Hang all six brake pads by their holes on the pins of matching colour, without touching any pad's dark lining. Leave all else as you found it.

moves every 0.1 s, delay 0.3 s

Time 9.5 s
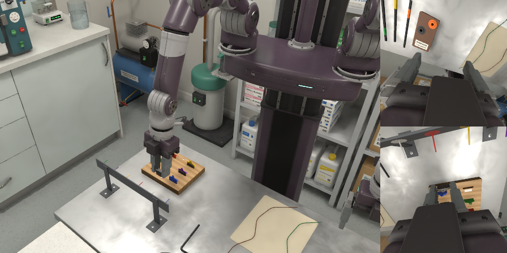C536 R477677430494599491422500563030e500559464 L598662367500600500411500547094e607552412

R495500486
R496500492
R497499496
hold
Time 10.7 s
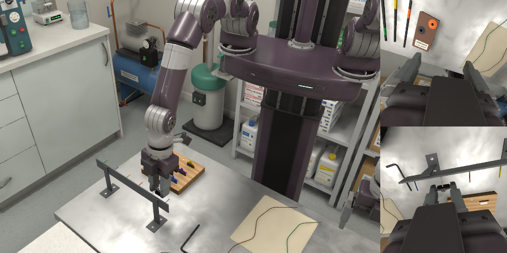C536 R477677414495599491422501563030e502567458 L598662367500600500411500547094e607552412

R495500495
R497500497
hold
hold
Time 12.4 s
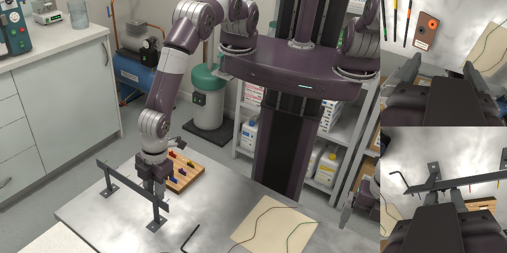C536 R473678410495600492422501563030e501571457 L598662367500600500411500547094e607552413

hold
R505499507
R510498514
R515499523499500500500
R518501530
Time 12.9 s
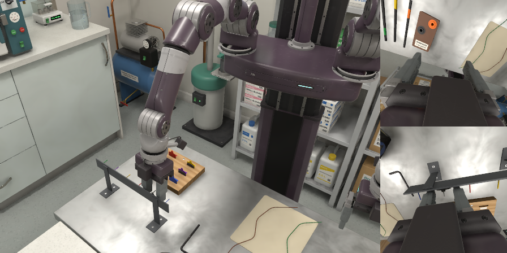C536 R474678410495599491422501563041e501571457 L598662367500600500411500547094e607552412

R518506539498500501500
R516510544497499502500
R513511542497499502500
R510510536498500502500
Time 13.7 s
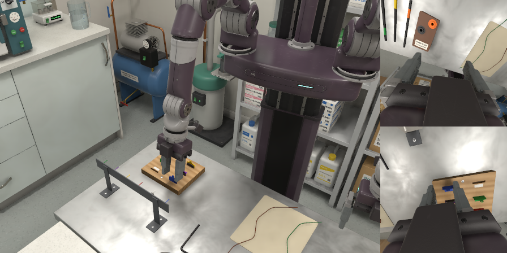C536 R485683436491599486422502562041e503560464 L598662367500600500411500547094e607552412

hold
hold
R500504501499500501500
R500510501498500502500
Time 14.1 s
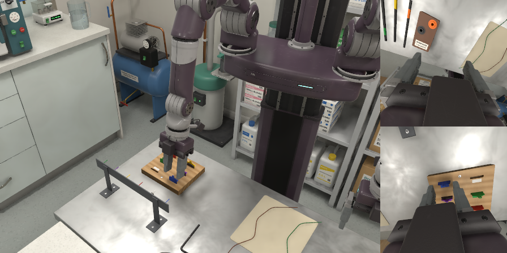C536 R486684439491599486422502562041e502561465 L598662367500600500411500547094e607552412

R500512502498500502500
R500511501498501501500
R500508501
R500504501499500500500
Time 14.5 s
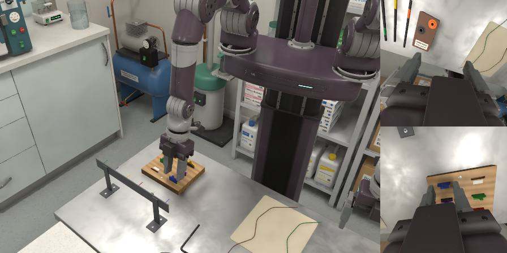C536 R486687439490598484422502562041e502562464 L598662367500600500411500547094e607552412

R500501501
hold
hold
R500499501500500500497
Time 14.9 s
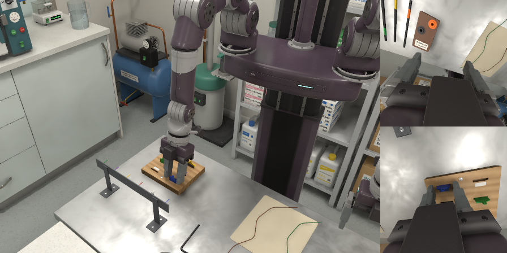C536 R486690439489598483422502562041e501566464 L598662367500600500411500547094e607552412

hold
R500499501500500500497
hold
R501500501500500500497
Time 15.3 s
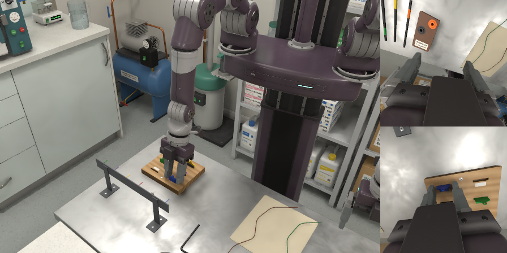C536 R486690439489598483422502562038e501566464 L598662367500600500411500547094e607552412

hold
R500499501500500500497
hold
R500499501500500500497
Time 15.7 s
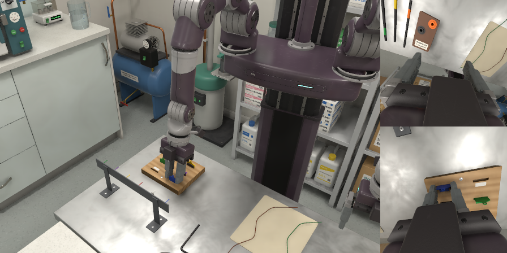C536 R486690439489598483422502562032e501566464 L598662367500600500411500547094e607552412

hold
R500499501499500500497
hold
R500499501500500500497
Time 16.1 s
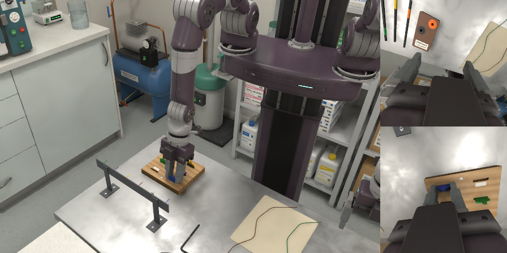C536 R486690439489598483422502562030e501566464 L598662367500600500411500547094e607552412

hold
hold
R500493501
R500486500
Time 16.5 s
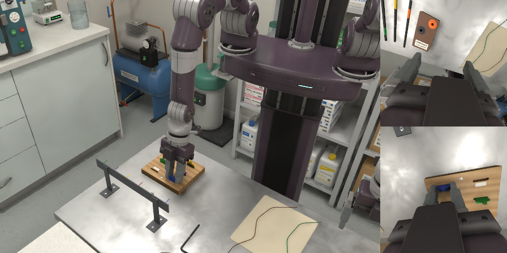C536 R486690439489598483422502562030e501566464 L598662367500600500411500547094e607552412

R501477497
R503472491
R505474476502500498500
R507481462504500496500
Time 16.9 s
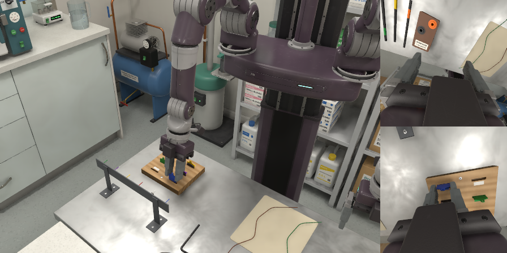C536 R486686439489598483422502563030e502564465 L598662367500600500411500547094e607552412

R507489455505500496500
R506494455504500497500
R503497461503500498500
R500498467501500498500
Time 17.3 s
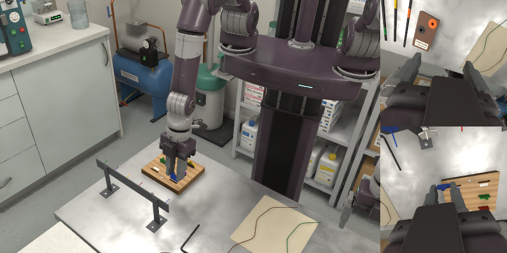C536 R488677427492599486422503563030e506557463 L598662368500600500411500546094e607552412

R497499475
R494499481
R494499487
R495500493500500500500
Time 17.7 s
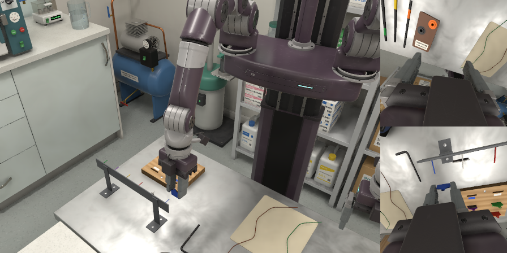C536 R489676412495599491422502563030e509564457 L598662367500600500411500547094e607552412

R497499497
hold
hold
R500499502
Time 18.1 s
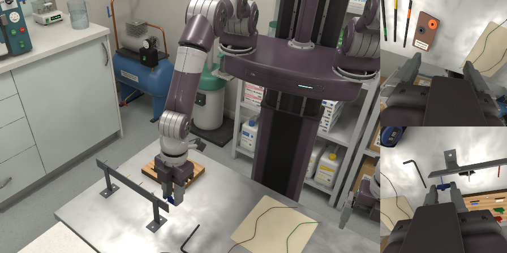C536 R486676406496600491422502563030e508568455 L598662367500600500411500547094e607552413

hold
hold
R499501501
hold
R499500501
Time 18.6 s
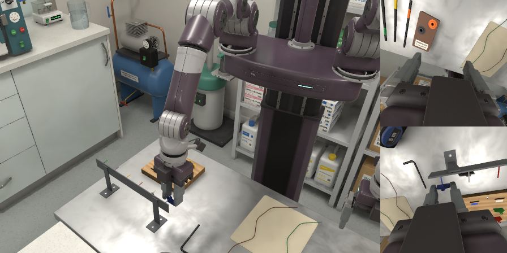C536 R486676406495599491422502563030e508568455 L598662367500600500411500547094e607552412

hold
R498500499
R497500498
R497500497
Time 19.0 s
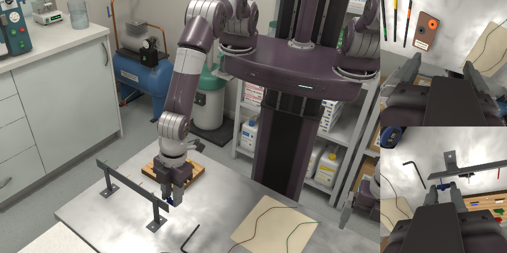C536 R486677406495599491422502563030e508569454 L598662367500600500411500547094e607552412

R498499497
R498499498
hold
R500499502
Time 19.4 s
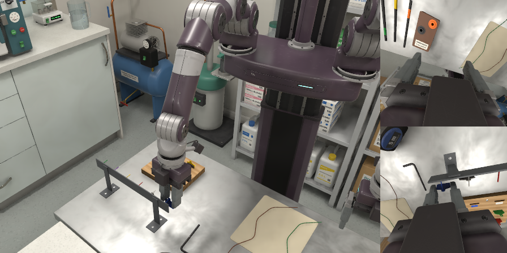C536 R485677404496600491422502563030e508570454 L598662367500600500411500547094e607552412

hold
hold
R499499499
R497499497
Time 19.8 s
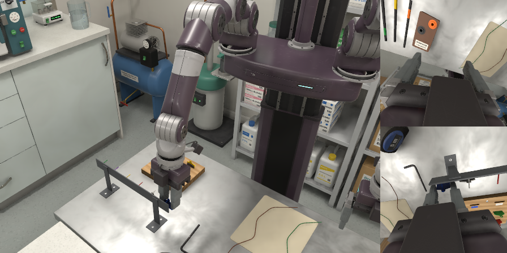C536 R484677404495599491422502563030e507570454 L598662367500600500411500547094e607552412

R497499497
R498499498500500500511
R499499499
hold
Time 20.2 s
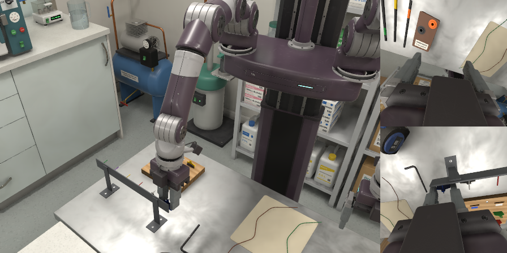C536 R484677403495599491422502563030e507571454 L598662367500600500411500547094e607552413

hold
hold
hold
R500499502
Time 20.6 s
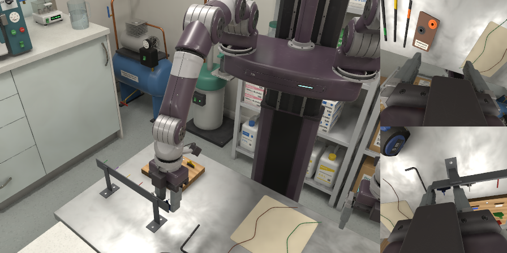C536 R483677402496600491422502563041e507572453 L598662367500600500411500547094e607552413

R504499506
R508498512
R512498519
R515498526499500500500
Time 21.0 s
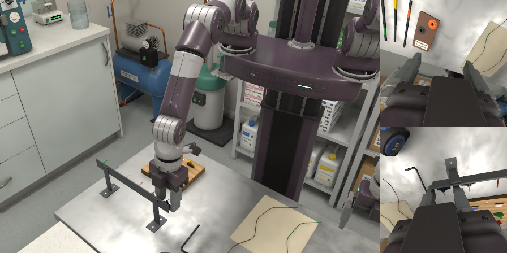C536 R483677402495600491422502563041e507572454 L598662367500600500411500547094e607552413

R514501535
R511505543499500501500
R507508548498500501500
R504509549498499501500
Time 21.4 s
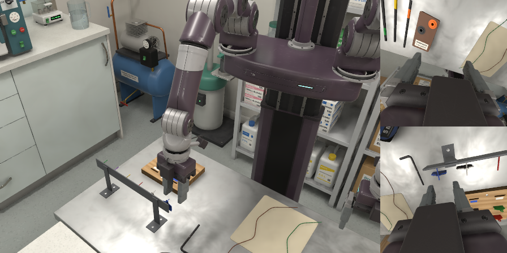C536 R489677411495599490422503563041e509566456 L598662367500600500411500547094e607552412

R503509548498500502500
R503508545498500502500e496499519 Le499501498
R502506538
R502505531500500500500
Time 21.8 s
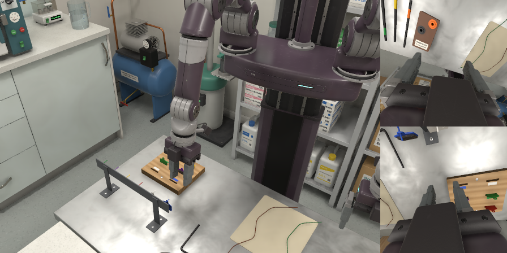C536 R491680431494599487422503562041e508559461 L598662367500600500411500547094e607552412

R501504524500500500500
R500503516
R500502508
R500500503e515509525
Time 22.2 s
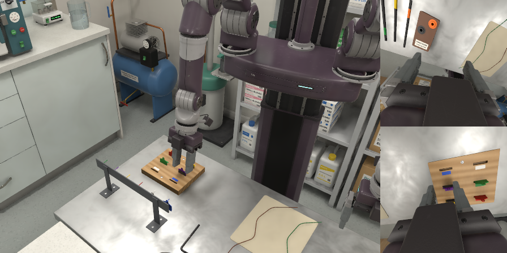C536 R493683445492599485422503562041e506559468 L598662367500600500411500546094e607552412

Re513507519
Re513506519
hold
hold
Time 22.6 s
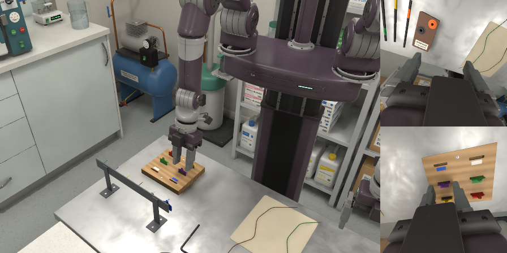C536 R493684448492599485422503562041e505559469 L598662367500600500411500547094e607552412

R500505501502500499500
R501511501503500499500
R501513501503500499500
R501511501502500499500
R500508501
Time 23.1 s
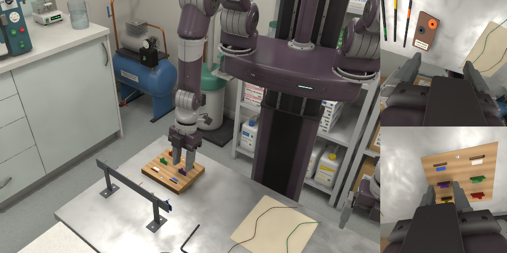C536 R493685448492599487422502562041e505560468 L598662367500600500411500547094e607552412

R500505502e496505494 Le500501500
R500502502500500500500
R500500501
hold
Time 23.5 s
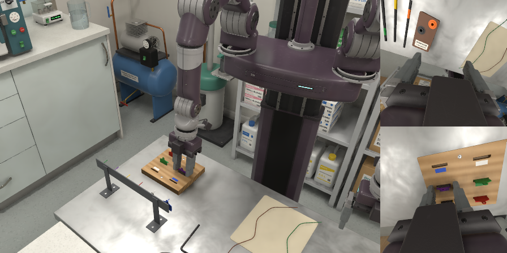C536 R493689448494599489422502562041e504564466 L598662367500600500411500547094e607552412

R500499501500500500497
hold
R500499501500500500497
hold
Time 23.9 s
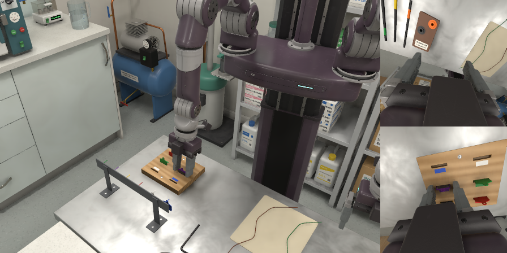C536 R493690448494599490422501562039e503565465 L598662367500600500411500547094e607552412

R500499501500500500497
hold
R500499501500500500497
hold
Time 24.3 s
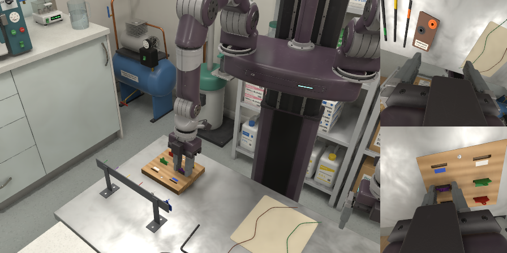C536 R493690448494599490422501562032e503565465 L598662367500600500411500547094e607552412

R500499501500500500497
hold
R500499501499500500497
R500499501499500500497
R500499501500500500500
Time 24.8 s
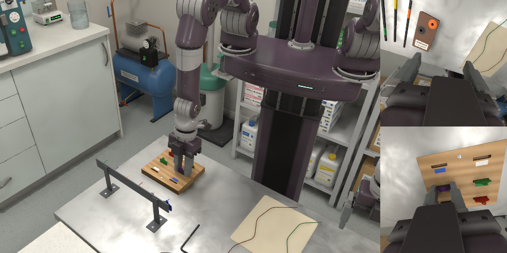C536 R493690448494599490422501562030e503565465 L598662367500600500411500547094e607552412

R500500501500500500497
hold
hold
R500493501
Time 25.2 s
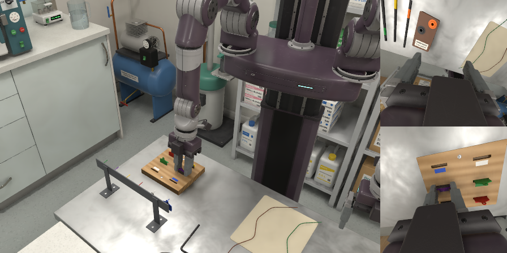C536 R493690448494599490422502562030e503565465 L598662367500600500411500547094e607552412

R500485501
R496476500
R489471499501500500500e503479515 Le500501498
R473475498e493486517
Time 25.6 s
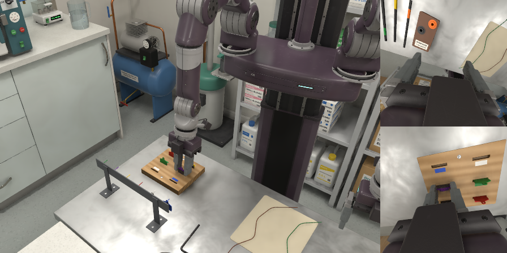C536 R493688448494599489422502562030e503564466 L598662367500600500411500547094e607552412

R458483496501500500500e483496512
R449491494502500500500
R446496494
R447498494502500501500
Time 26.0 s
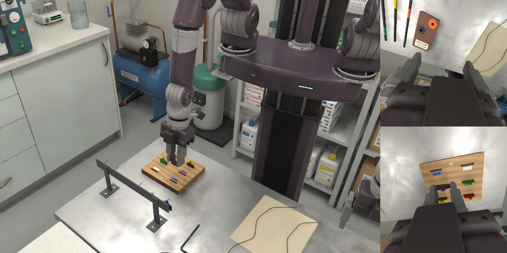C536 R485678447493599490422501562030e503556471 L598662368500600500411500547094e607552412

R451498495
R459498494501501501500
R466499492
R474500490
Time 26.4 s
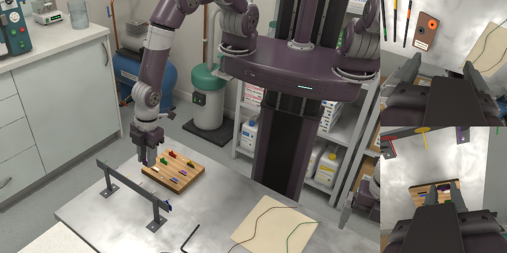C536 R463677444494600493422500562030e493559474 L598662367500600500411500547094e607552412

R481500489
R488500491
R493500494
hold
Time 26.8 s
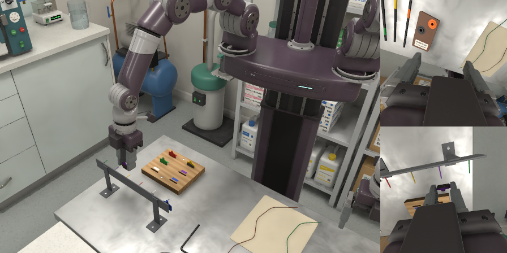C536 R449677440494600494422499563030e486565474 L598662367500600500411500547094e607552412

hold
hold
hold
R502499500
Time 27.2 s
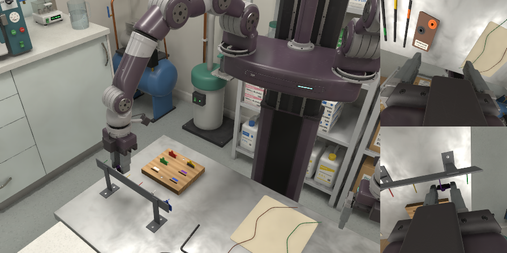C536 R446677437493600494422499563030e485568473 L598662367500600500411500547094e607552412

R503498499
R502498499
hold
R499499499
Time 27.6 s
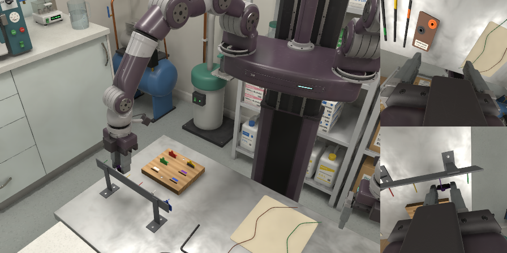C536 R447677437493600494422499563030e485568473 L598662367500600500411500547094e607552412

R499500498
R499500498
R498499498
hold
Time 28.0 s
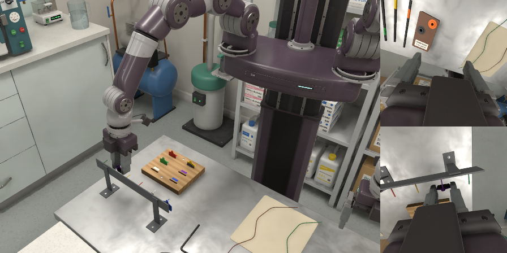C536 R447677436493600494422499563030e485568473 L598662367500600500411500547094e607552412

hold
hold
R499499498
R497499496
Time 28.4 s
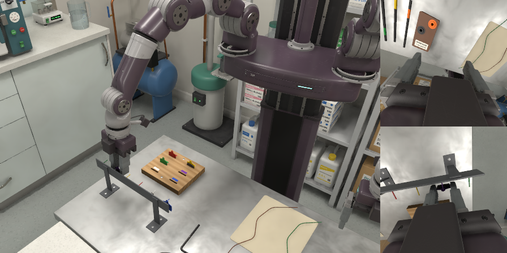C536 R446677435493600494422499563030e485569472 L598662367500600500411500547094e607552412

R496499495
R497499496500500500511
hold
hold
hold
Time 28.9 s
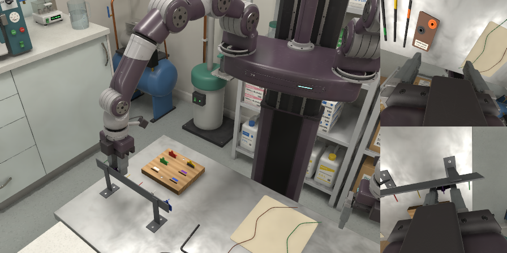C536 R445677434493600494422499563030e485571472 L598662367500600500411500547094e607552412

hold
hold
R505499506
R510499513
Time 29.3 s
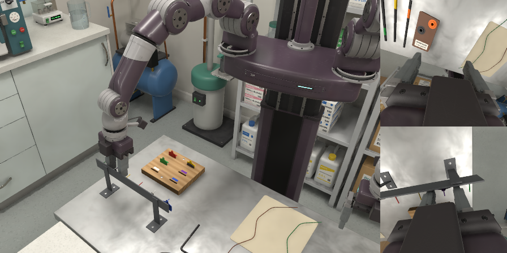C536 R444677433493600494422499563041e485571471 L598662367500600500411500547094e607552412

R517498520
R524499526500500501500
R532503530499500502500
R538507532498499502500
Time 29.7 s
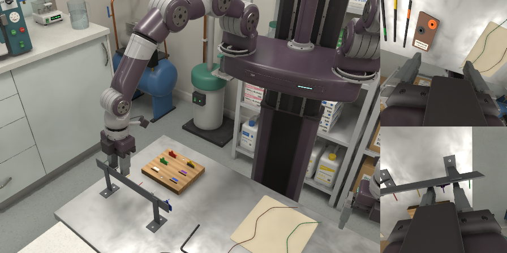C536 R446677435493600494422499563041e485569472 L598662367500600500411500547094e607552412

R541509532498499502500
R541510530497500502500
R536510525
R529508521499500501500
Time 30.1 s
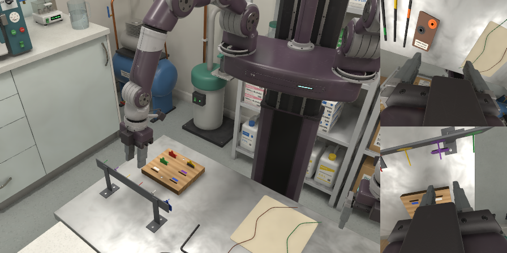C536 R459678447490599492422498562041e489561476 L598662368500600500411500546094e607552412

R521505516
R513503510
R507502506
hold
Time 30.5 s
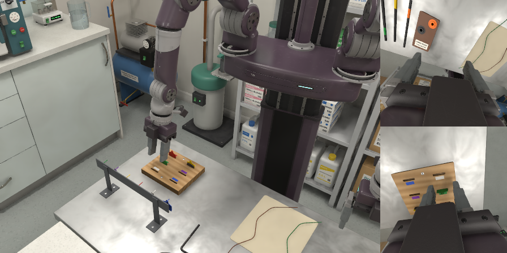C536 R474683458488599488422498562041e494559478 L598662367500600500411500546094e607552412

hold
hold
R500504500498500501500
R501510500497500501500
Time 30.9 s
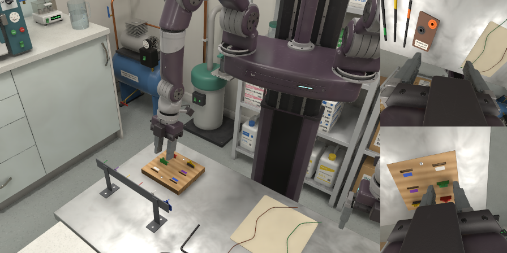C536 R477684461488599488422498562041e494559478 L598662367500600500411500547094e607552412

R501513500497500501500
R501511500
R501508501499500501500
R501505501
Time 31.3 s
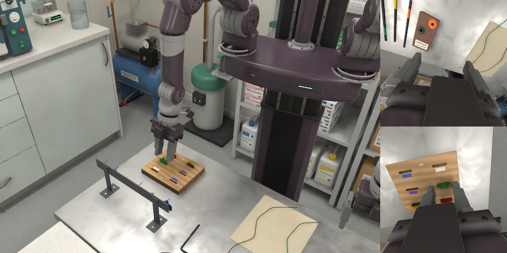C536 R477687460487598486422499562041e494561478 L598662367500600500411500547094e607552412

hold
hold
R500499501500500500497
hold
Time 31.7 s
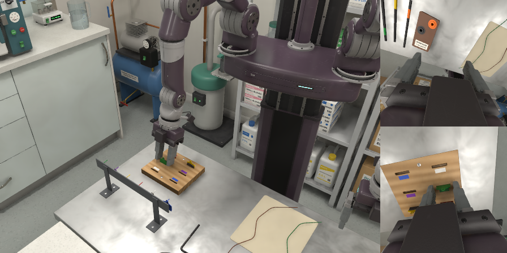C536 R477690460486598485422499562041e493565477 L598662367500600500411500547094e607552412

R500499501500500500497
hold
R501499501500500500497
hold
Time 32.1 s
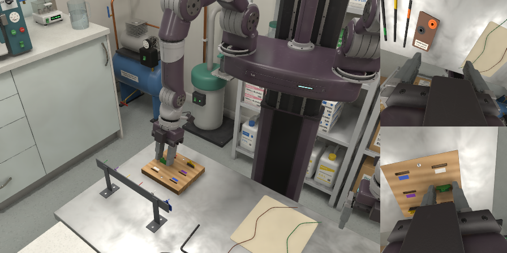C536 R477690460486598485422499562035e493565477 L598662367500600500411500547094e607552412

R501499501500500500497
hold
R500500501500500500497
hold
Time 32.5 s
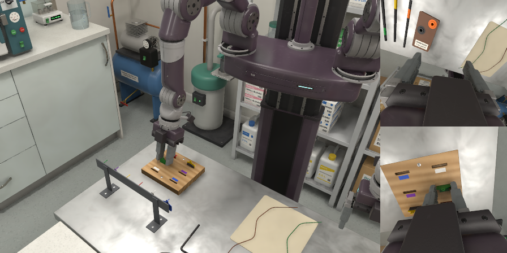C536 R477690460486598485422499562030e493565477 L598662367500600500411500547094e607552412

R500499501500500500497
R500499501500500500497
hold
R500500501500500500497
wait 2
Re496500495 Le500501500
Re492499491 Le500501501
hold
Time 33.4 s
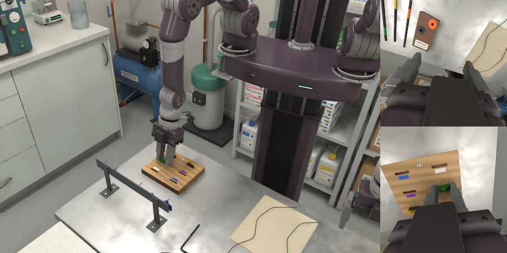C536 R477690460486598485422499562030e493565477 L598662367500600500411500547094e607552412

hold
hold
hold
hold
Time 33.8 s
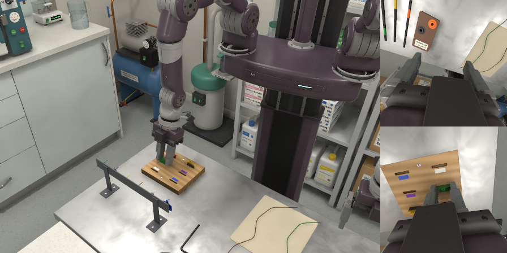C536 R477690460486598485422499562030e491564475 L598662367500600500411500547094e607552412

R501494501
R500487501
R497478500
R492472498
R478474494501500500500
R466481491503500499500
